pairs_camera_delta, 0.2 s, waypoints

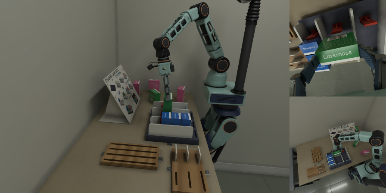R 127 -5 1141, 14 97 20, 11 -22 97, 107. Base. Camera 570, 2 -94 -35

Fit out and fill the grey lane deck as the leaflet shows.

position x=+0 y=+12 z=+5 rotation rx=-0.1 ry=+0.0 rz=+0.1 grip=-5 | base forward=+0 left=+0 turn_left=+0.0
